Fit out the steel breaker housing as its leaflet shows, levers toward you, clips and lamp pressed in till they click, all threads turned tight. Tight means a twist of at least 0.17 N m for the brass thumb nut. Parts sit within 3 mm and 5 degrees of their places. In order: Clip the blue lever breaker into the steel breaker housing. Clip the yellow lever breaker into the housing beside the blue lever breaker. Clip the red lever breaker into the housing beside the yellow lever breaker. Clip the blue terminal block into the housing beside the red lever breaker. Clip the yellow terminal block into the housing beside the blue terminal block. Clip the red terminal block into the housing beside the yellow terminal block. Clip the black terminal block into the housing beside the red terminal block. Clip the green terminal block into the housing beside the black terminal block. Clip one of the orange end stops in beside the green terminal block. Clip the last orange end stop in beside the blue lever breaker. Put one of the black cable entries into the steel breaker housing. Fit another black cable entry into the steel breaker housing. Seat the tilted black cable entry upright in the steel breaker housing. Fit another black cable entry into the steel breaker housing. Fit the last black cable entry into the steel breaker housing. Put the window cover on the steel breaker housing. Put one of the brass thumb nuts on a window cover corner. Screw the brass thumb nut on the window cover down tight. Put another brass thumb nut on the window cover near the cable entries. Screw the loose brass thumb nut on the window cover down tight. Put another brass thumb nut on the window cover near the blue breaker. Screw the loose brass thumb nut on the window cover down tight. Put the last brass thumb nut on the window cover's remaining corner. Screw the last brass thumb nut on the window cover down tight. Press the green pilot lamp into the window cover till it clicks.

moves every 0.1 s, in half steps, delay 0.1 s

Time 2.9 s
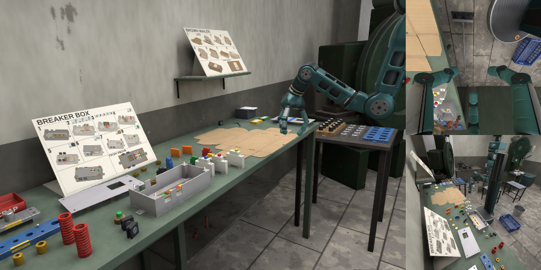C515 R587573516485597480540487409063t500460653i535520653m465520653e654545482

hold
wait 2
B500500503
B500500510
B500500521
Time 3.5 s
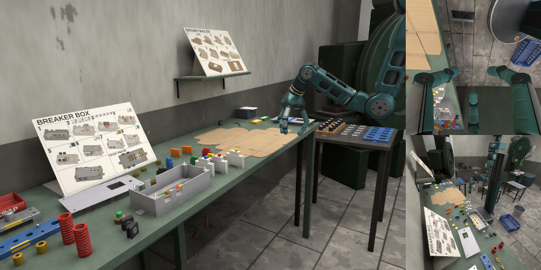C515 R586573515485597479541487410063t500460653i535520653m465520653e653545482

B500500532
R500500498 B499500541
B499500550
R500500498 B499500558
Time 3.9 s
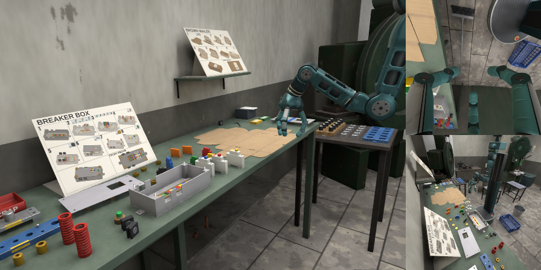C515 R582573505487597478550487414063t500460653i535520653m465520653e652545479

B500500565
B500500571
B499500576
R500500498 B499500580
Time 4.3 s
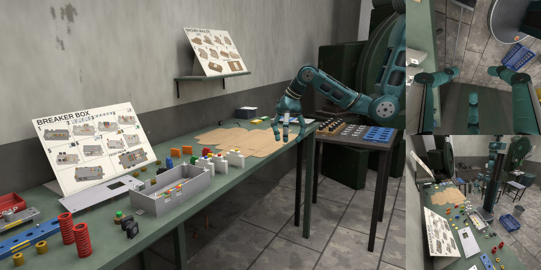C515 R576573485491597476565487425063t500460653i535520653m465520653e649545472

B499500583
B499500584
R500500500 B499500583
B499500581
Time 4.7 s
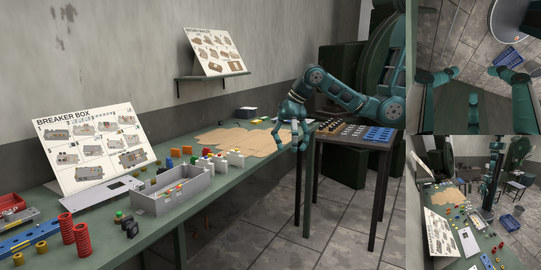C515 R574573458497597475581487443063t500460653i535520653m465520653e648545463

B500500578
B500500573
B499500568
B499500561
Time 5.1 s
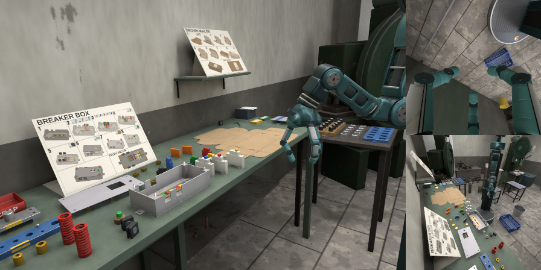C515 R578573434503597475592487463063t500460653i535520653m465520653e649545456

B499500553
B500500544
R499500502 B500500535
B500500525
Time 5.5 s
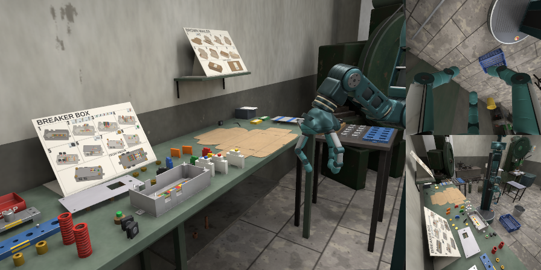C515 R584573418507597475596487477063t500460653i535520653m465520653e651545451

B499500514
R499500502 B502500506
R500498503 B510500506
B522500512
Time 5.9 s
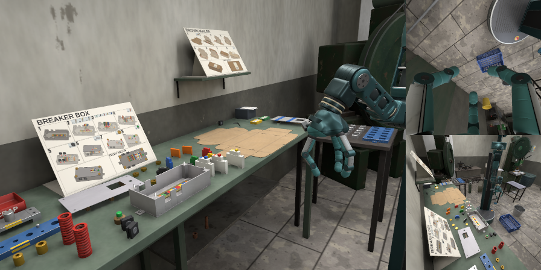C515 R585573415508597476597487480063t500460653i535520653m465520653e650545450

B534501521
B546501528
R491506495 B555502533
B562502537
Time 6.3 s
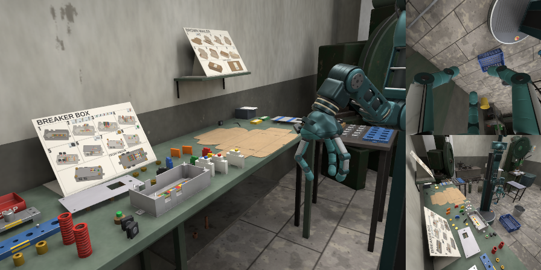C515 R573573404509597476598488487064t500460653i535520653m465520653e634545442

B565502540
B566502539
B564502539
B560502537
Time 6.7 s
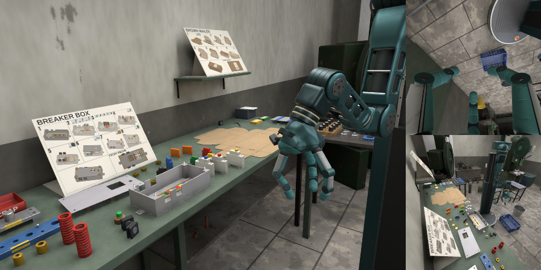C515 R555573382512597477599487498064t500460653i535520653m465520653e611545427

B552502532
B542501525
B531501517
R506496506 B518500511
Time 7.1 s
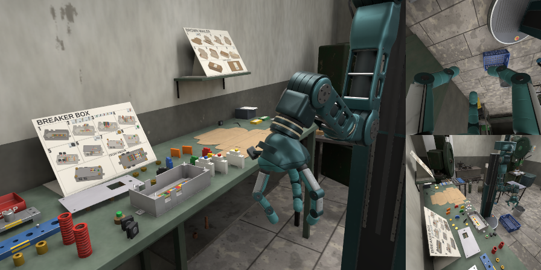C515 R542574364514597479599487507064t500460653i535520653m465520653e596545415

B506500503
B501500494
B502500485
B504500476
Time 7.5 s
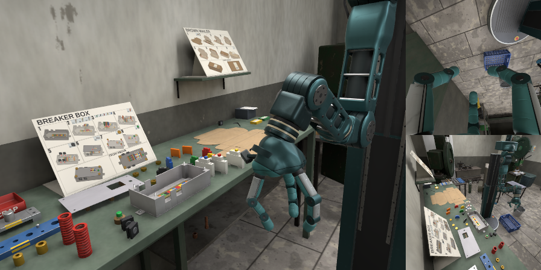C515 R540573363514597479599487507064t500460653i535520653m465520653e594545414

B506500467
R493502497 B508500459
B510500452
R500500503 B511500445
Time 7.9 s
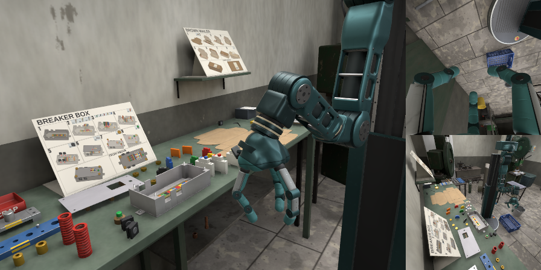C515 R531573370512597477599487497064t500460653i535520653m465520653e589545416

B512500438
B513500432
R499500501 B514499426
B514499421
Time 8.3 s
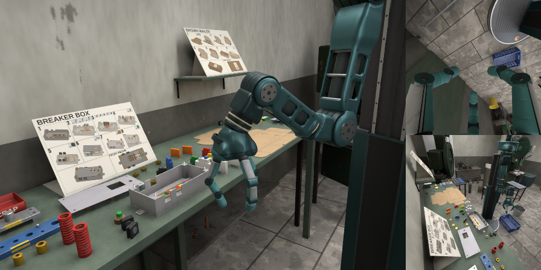C515 R516573386507597475597487479064t500460653i535520653m465520653e581545421

B515499419
B516499417
B517499415
B516499413
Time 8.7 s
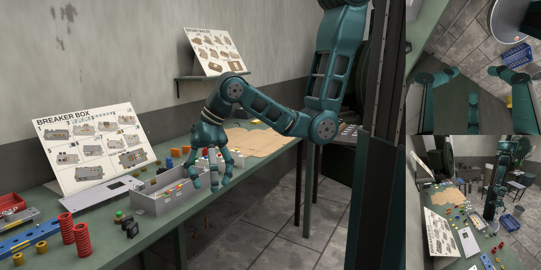C515 R502573409501597474589487457064t500460653i535520653m465520653e573545428

B516499413
B516499414
B516499416
B515499419
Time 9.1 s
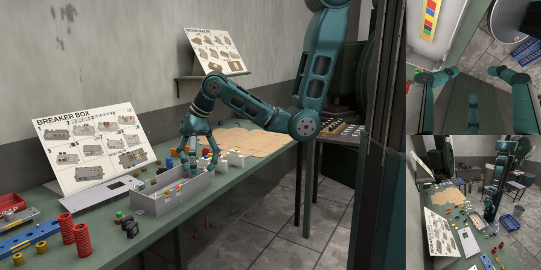C515 R493573437495597475576487436064t500460653i535520653m465520653e567545437

B515499424
B514499429
B513499434
B511499440
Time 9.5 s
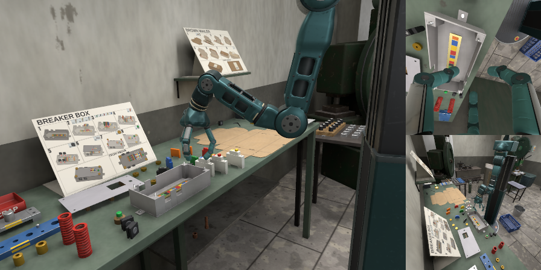C515 R491573462490597476560487421064t500460653i535520653m465520653e564545446

B510499449
B508499457
R500498498 B507500464
B505500473
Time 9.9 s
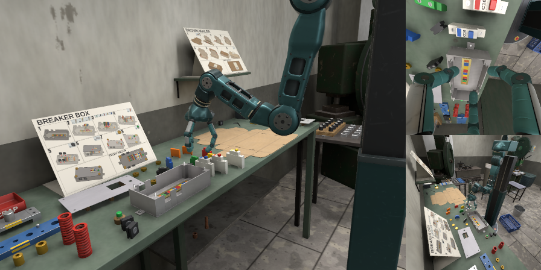C515 R493573479486597478548487413064t500460653i535520653m465520653e563545452

R500500498 B504500481
R500500498 B502500490
hold
hold
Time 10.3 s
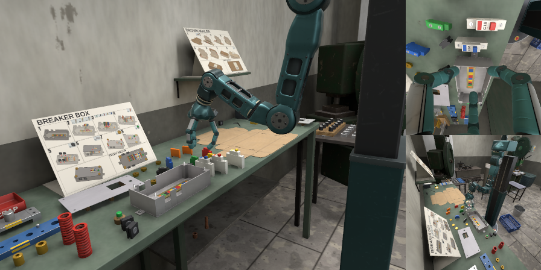C515 R494573485485597479544487411064t500460653i535520653m465520653e563545454

hold
R507500515500502500500 B500500500
R512500528500506500500
R512500532500506500500
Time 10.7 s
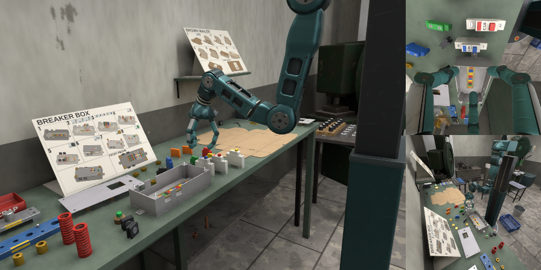C515 R495573487485597479543487411064t500460653i535520653m465520653e563545455

R509500527500504500500
R505500515
hold
hold
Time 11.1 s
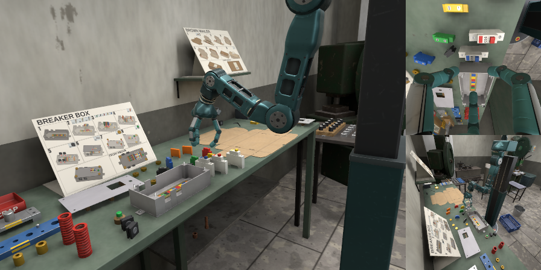C515 R497573491484597479541487410064t500460653i535520653m465520653e562545456

hold
hold
hold
hold
R502516500
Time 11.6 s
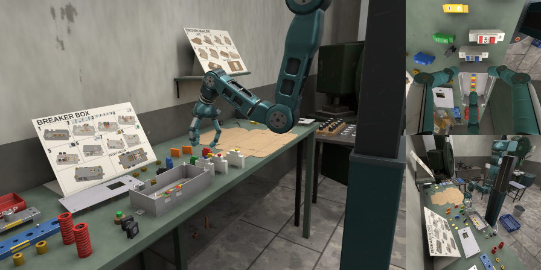C515 R497573491485597479541487410064t500460653i535520653m465520653e562545456

R502532498
R500544498
R500548498
R500546498
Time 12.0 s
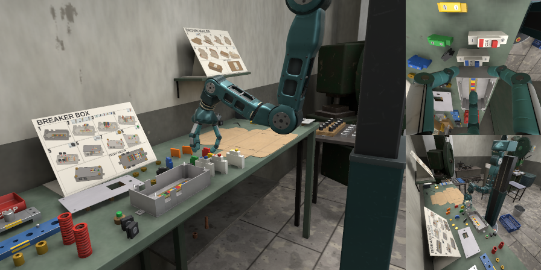C515 R497581491485597479541487410064t500460653i535520653m465520653e565546454

R500538500
R500528500
R502520500
R500510500
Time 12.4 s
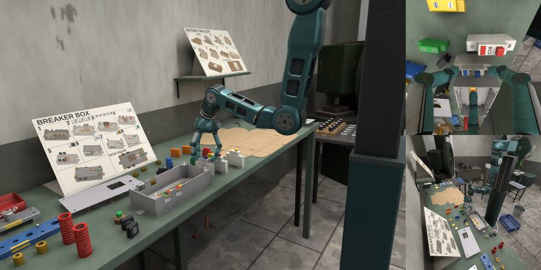C515 R497588491485597479541487410064t500460653i535520653m465520653e567546453

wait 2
Rt500503500i497499500m503499500
Rt500509500i493496500m507496500
Rt500513500i489494500m511494500
Rt500508500i493496500m507496500
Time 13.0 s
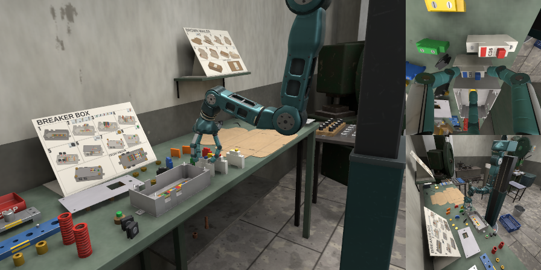C515 R497588491485597479541487410054t500465653i531518653m469518653e567546453

Rt500501499i497498499m503498499
Rt500504497i492495496m505497497
Rt500508496i488493495m508496496
Ri490494496
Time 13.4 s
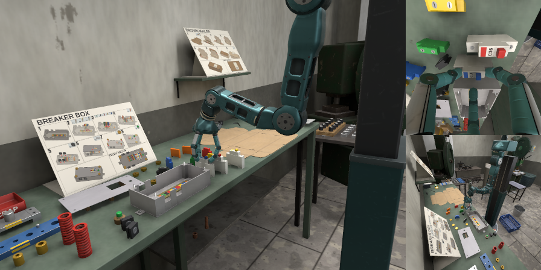C515 R497588491485597479541487410045t500467652i528516652m476514651e567546453

Rt500512497i488493496m507496498
hold
hold
R500490500
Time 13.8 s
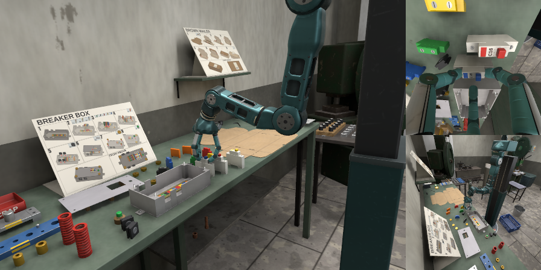C515 R497588491485597479541487410038t500469652i528516652m484509648e567546453

R500480500
R500472500
R500468500
R500470500
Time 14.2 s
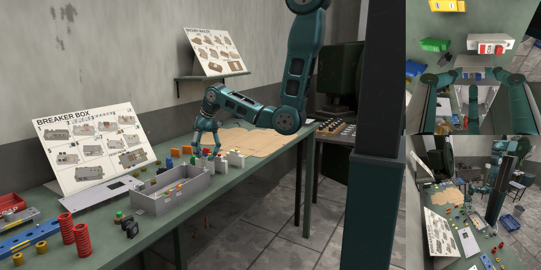C515 R497584491484597479541487410038t500469652i528516652m485509648e566546453

R500478500
R500488500
hold
R500498500
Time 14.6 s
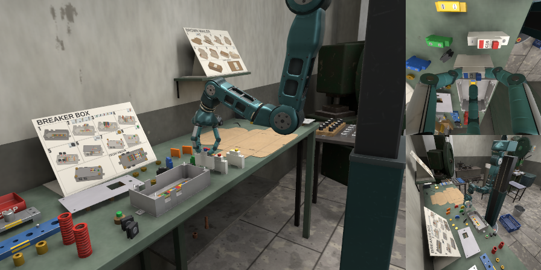C515 R497580491485597479541487410038t500469652i528516652m485509648e565546454

hold
R500496500
R498478498
R493456493
R479440474502502498500
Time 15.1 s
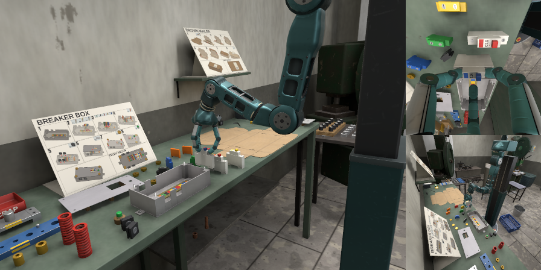C515 R497577490484597479541487410038t500469652i528516652m485509648e563545455

R464436450
R447444429502502500500
R439460418502504502500
R442482424500504500500
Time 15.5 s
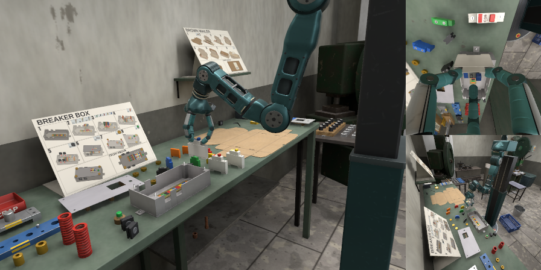C515 R488565479485597481539489409038t500469652i528516652m485509648e554543454

R452500434496502501500
R466506452496502501500
R479504467496502501500
R491500485
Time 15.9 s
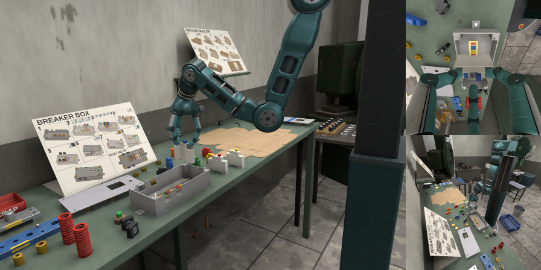C515 R479565466484597481537488408038t500469652i528516652m485509648e549542452

R497500496
hold
hold
hold
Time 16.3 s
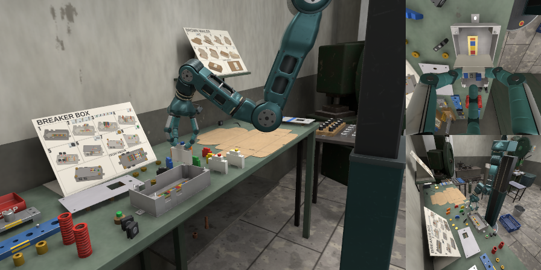C515 R478565465484597480537487408038t500469652i528516652m485509648e549542452

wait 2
R500514500
R500530502
R501546504
R501552504502500500500
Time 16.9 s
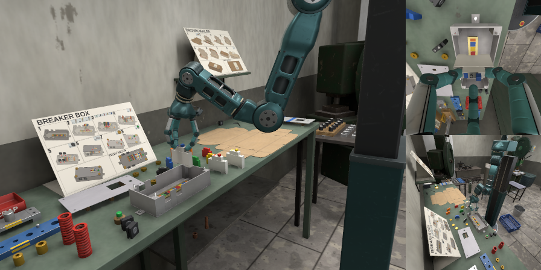C515 R478569466484597480537487408038t500469652i528516652m485509648e551543451

R501552504
R502546502
R502536502
R502530502
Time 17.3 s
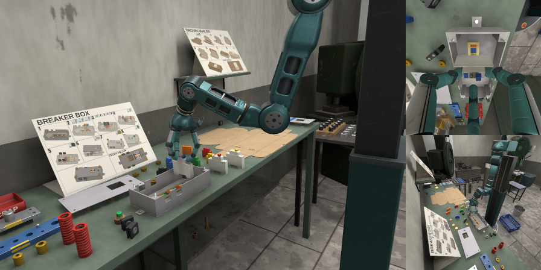C515 R478580466484597480537487408038t500469652i528516652m485509648e555544451

R501522504
R500518502
R502516502
R500516500
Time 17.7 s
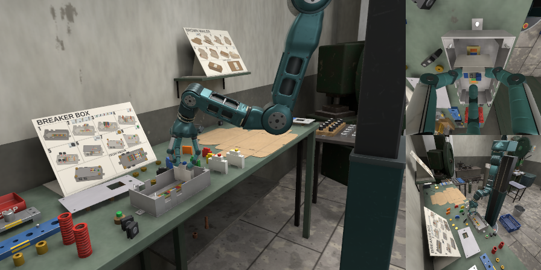C515 R478584467484597480537487408038t500469652i528516652m485509648e557544451

R500514500
R500512500
R500510500
R502510500
